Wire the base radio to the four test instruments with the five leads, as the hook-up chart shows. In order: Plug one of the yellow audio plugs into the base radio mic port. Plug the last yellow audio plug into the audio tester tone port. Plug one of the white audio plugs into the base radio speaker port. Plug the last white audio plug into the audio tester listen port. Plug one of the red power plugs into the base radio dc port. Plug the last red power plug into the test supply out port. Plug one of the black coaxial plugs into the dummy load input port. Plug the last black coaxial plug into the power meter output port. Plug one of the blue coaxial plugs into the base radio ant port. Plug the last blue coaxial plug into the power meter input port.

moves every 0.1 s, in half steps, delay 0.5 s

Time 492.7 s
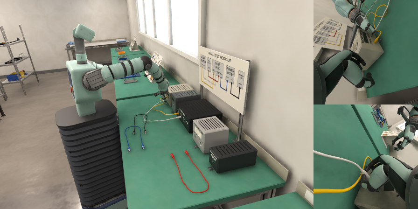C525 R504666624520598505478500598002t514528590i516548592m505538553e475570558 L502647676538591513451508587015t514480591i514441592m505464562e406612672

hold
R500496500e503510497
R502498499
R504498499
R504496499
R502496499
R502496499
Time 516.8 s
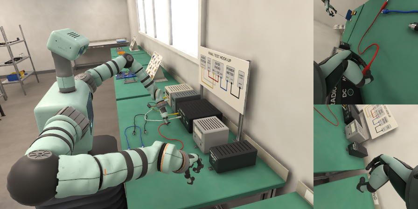C525 R524625375533594497559482578015t514520590i514559591m505536562e442562317 L505665530524597505477500597003t516473591i515452591m505462553e448564556

L545498510t500491496i502508495e518546484
L523498508t501490496i502509495e508530493
L508496503501500497500t501489495i501510494e503514497
L501496502t501491496i500509495
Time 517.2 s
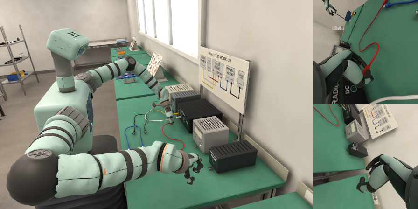C525 R524625375533594497559482578015t514520590i514559591m505536562e442562317 L516665532523597504483500599003t516473591i515452591m505462553e455572551

Lt500495498i499506497
Lt500496498i500505498
hold
L498498501500498500500
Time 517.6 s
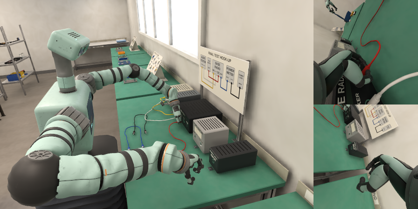C525 R524625375533594497559482578015t514520590i514559591m505536562e441562317 L525666534522597503486500599002t515472590i517452591m505462553e457579549

L496498501500492500500
L497498503500486500500e490504513
L501498502500490500500
L501498502
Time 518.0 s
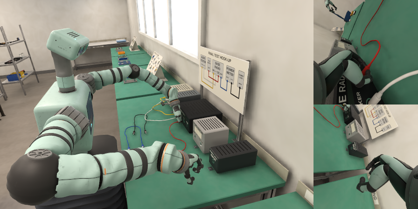C525 R524625375533594497559482578015t514520590i514559591m505536562e442562317 L525666534523597503486500599003t515473591i515452591m505462553e457579549

L503496503
L504496500
L502498499
L503498501
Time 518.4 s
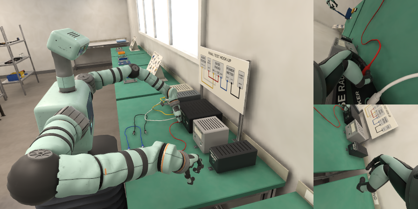C525 R524625375533594497559482578015t514520590i514559591m505536562e442562317 L525666535522597505479500598003t515473591i515452591m505462553e456579551

L503496501
L503496503
Lt501494498i501506497
Lt500493497i501507496
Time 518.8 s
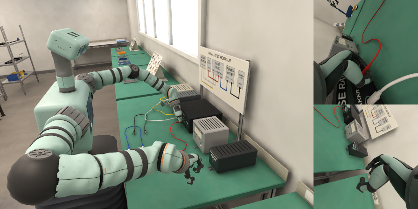C525 R524625375533594497559482578015t514520590i514559591m505536562e442562317 L527666535522597505479500598003t515473591i515452591m505462553e456580550

Lt500492497i501508496
Lt501491496i502508495
Lt501488494i502511493
L501498504t502482490i504516489
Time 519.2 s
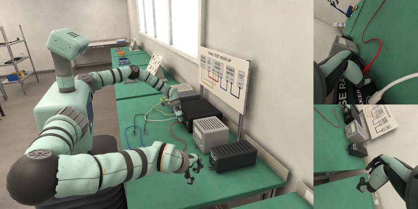C525 R524625375533594497559482578015t514520590i514559591m505536562e442562317 L527666535522597505479500598003t515473590i516452591m505462553e457581550

L504500505
L504498505t502482490i502516489
L507494506i503517489
L509492505
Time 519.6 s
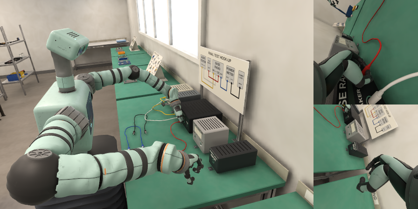C525 R524625375533594497559482578015t514520590i514559591m505536562e442562317 L527666535522597505479500598003t515472590i516452591m505462553e457581550

L509494505
L510496503499498498500
L510498503
L510498504
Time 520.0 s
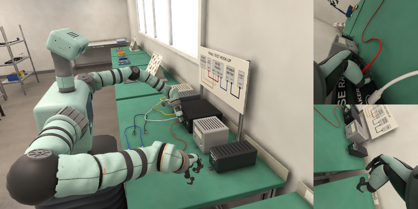C525 R524625375533594497559482578015t514520590i514559591m505536562e442562317 L528666535522597505479500598001t515471590i515452591m505462553e457582549

L512498508
L511496511
L511494511
L512494508
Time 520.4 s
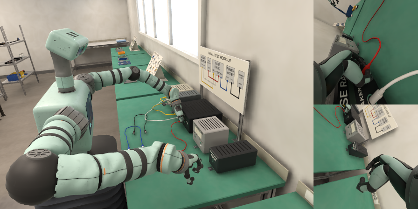C525 R524625375533594497559482578015t514520590i514559591m505536562e442562317 L529666535523597505479500598001t516471590i516452591m505462553e458582549

L511494506
L511496506
L513498506
hold
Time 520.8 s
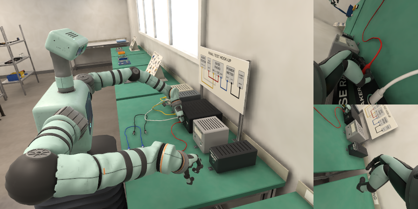C525 R524625375533594497559482578015t514520590i514559591m505536562e442562317 L530666535523597505479500598001t517471589i516452591m505462553e458584548

L512498508
hold
hold
hold
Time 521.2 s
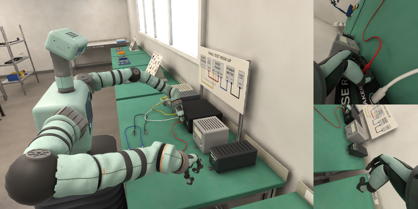C525 R524625375533594497559481578015t514520590i514559591m505536562e442562317 L530666535523597505479500598001t518471589i516452591m505462553e459584547

L504496505
L499496503
L496496501
L494496500
L491496499
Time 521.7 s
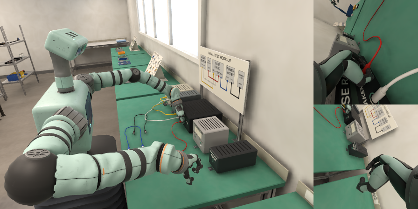C525 R524625375533594497559481578015t514520590i514559591m505536562e442562317 L530666535523597505479500598001t518470589i516452591m505462553e459584547

L491496499
Lt501487493i503514491
hold
Lt501485491i503516489
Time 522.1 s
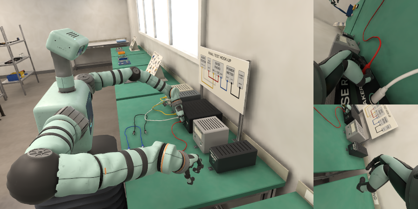C525 R524625375533594497559482578015t514520590i514559591m505536562e442562317 L530666535523597505479500598001t517470589i516452591m505462553e458582549

Lt502483490i504517488
L494496500
L501496502
L508496503
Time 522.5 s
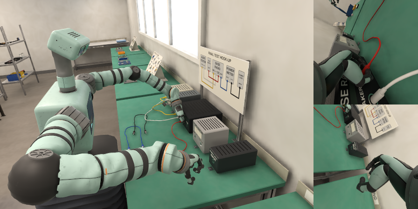C525 R524625375533594497559482578015t514520590i514559591m505536562e441562317 L529666535523597505479500598001t516471590i515452592m505462553e457581549

L506496504t501485491i503516489
Lt500488494i502512493
L501496504t500496498i501505498
L499498503t499500500i499500500
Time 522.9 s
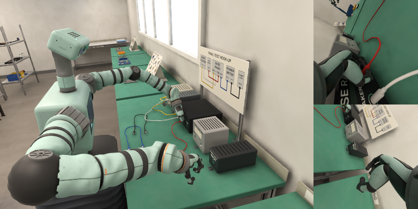C525 R524625375533594497559482578015t514520590i514559591m505536562e441562316 L530666535523597505479500598001t517470589i515452592m505462553e457582549

L496498501t499501500i498499500
Lt499502500i499499500
Lt499502500i499498499
L498494501t499506501i499494499m500501501
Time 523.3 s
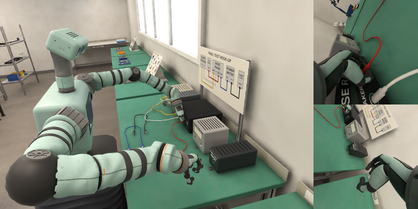C525 R524625375533594497559482578015t514520590i514559591m505536562e442562317 L530666535523597505479500598001t518471590i518451592m505462553e458583548

L498476501t498509502i498490499m500501504
L496454500t498507501i499492499m500500505
L488430498502498495500t498503500i500496500m500501504
L484416498503498490500m500500506
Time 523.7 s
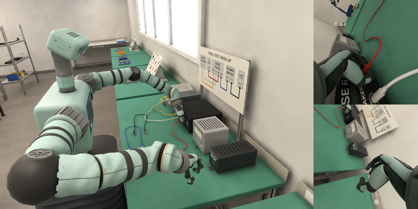C525 R524625375533594497559482578015t514520590i514559591m505536562e442562317 L530666535523597505479500598005t517473590i515449592m505462553e458583548

L481424497504500488500i500501500
L484444498503500486500i500501500m500500504
L491468499
L496486501
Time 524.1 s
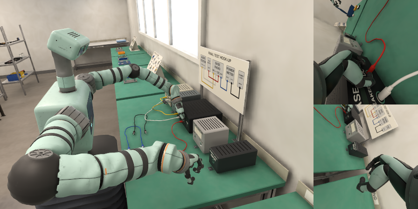C525 R524625375533594497559482578015t514520590i514559591m505536562e442562317 L530657535525597506478500597016t515480591i514440591m505463557e455574551

L498494501500500500500
L498496501
hold
hold
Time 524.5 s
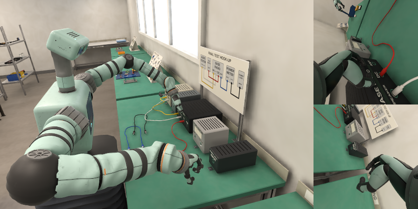C525 R524625375533594497559482578015t514520590i514559591m505536562e442562317 L527645535533594508477499597015t514480591i514441591m505463562e449563556

L494498502499490498500
L493500503497480499500
L489500504496472500500
L490500506497466499500
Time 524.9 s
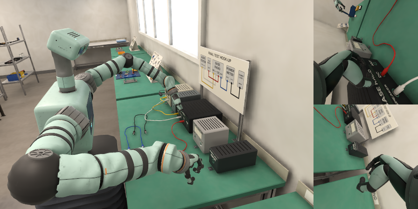C525 R524625375533594497559482578015t514520590i514559591m505536562e442562317 L527645535533594508477499597015t514480591i514441591m505463562e448563556

L490502506497464497500
L488502507495464498500
L488502509495464498500
L488502507495466498500
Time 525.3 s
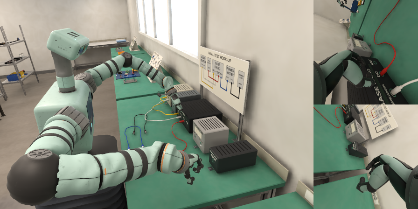C525 R524625375533594497559482578015t514520590i514559591m505536562e442562317 L526645536532594511464501593015t514480591i514441591m505463562e446562557

L488502507492466497500
L488502507491464495500
L488502507491464495500
L488500507491466495500
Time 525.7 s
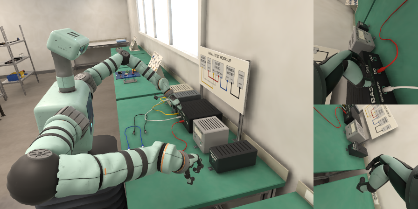C525 R524625375533594497559482578015t514520590i514559591m505536562e442562317 L524646537530594517440505580015t514480591i514441591m505463562e443559559

L490500506491466495500
L490502506489466494500
L490502506488466492500
L488502507488466492500
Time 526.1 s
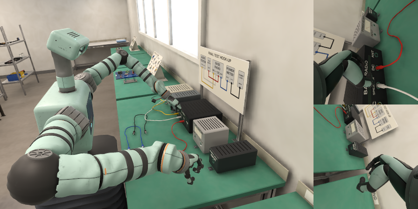C525 R524625375533594497559482578015t514520590i514559591m505536562e442562317 L522647539528594519421511560015t514480591i514441591m505463562e440559561

L488502507488468492500
L490502506488468492500
L490502506486468491500
L489502504486468491500
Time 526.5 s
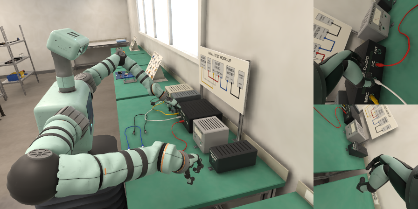C525 R524625375533594497559482578015t514520590i514559591m505536562e442562317 L520648540527595518409519536015t514480591i514441591m505463562e436562565

L488502507487468490500
L488502507487468490500
L489502504485468489500
L489504504485466489500
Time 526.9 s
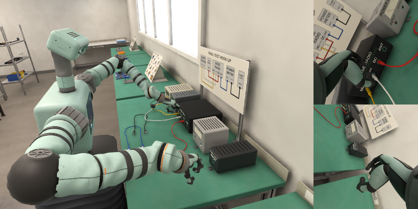C525 R524625375533594497559482578015t514520590i514559591m505536562e442562317 L518649542528595516404527510015t514480591i514441591m505463562e433568568

L488504507487466490500e509518496
L488502507490468491500
L489502504493468492500
L489504504493466492500
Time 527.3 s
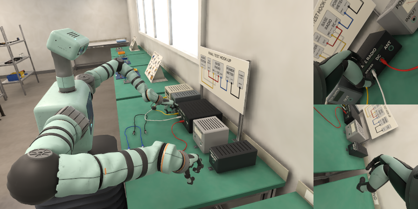C525 R524625375533594497559482578015t514520590i514559591m505536562e442562317 L516650543532594513407534483015t514480591i514441591m505463562e431573570

L490502506493464492500
L488502507493464492500
L487502505493466492500
L488504507493466492500e518514491
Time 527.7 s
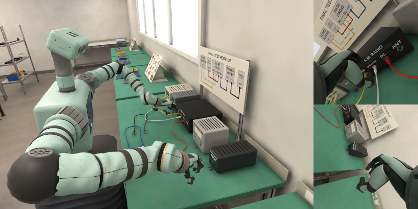C525 R524625375533594497559482578015t514520590i514559591m505536562e442561317 L514651544535593513417537458015t514480591i514441591m505463562e432577569

L490504506491466493500e519520488
L489502504491464493500e505538496
L487502505489466494500e496546500
L488502507487466494500e493550498
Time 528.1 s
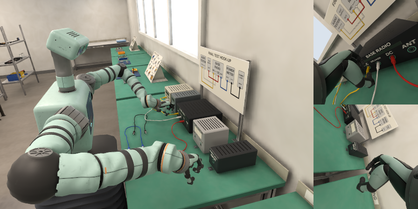C525 R524625375533594497559482578015t514520590i514559591m505536562e442561317 L511652546536592517434538435015t514480591i514441591m505463562e435582568

L488504507484466493500e492550497
L490504506484468493500e483566496
L491502504483470496500e473592491
L490502506483472496500e467602483
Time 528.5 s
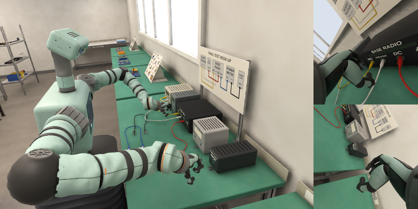C525 R524625375533594497559482578015t514520590i514559591m505536562e442562317 L509653547536591519455535418015t514480591i514441591m505463562e436589567

L488502509487476494500e472588479
L490502506490482496500e480566478
L494500502495490498500e492536484
L498498501
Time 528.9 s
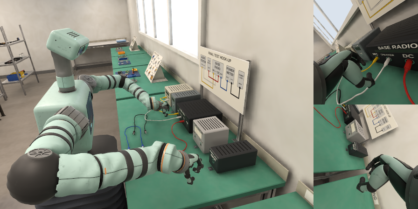C525 R524625375533594497559482578015t514520590i514559591m505536562e442562317 L507654548535592516479525406015t514480591i514441591m505463562e432604566

hold
hold
hold
hold
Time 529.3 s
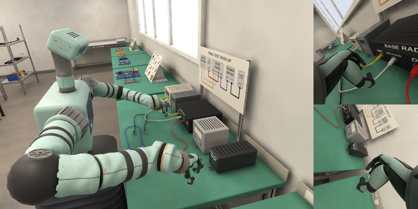C525 R524625375533594497559482578015t514520590i514559591m505536562e442562317 L506655549535593513492517402015t514480591i514441591m505463562e427618562

B498498500
B493494500
B486487500
B478480500
B470474500
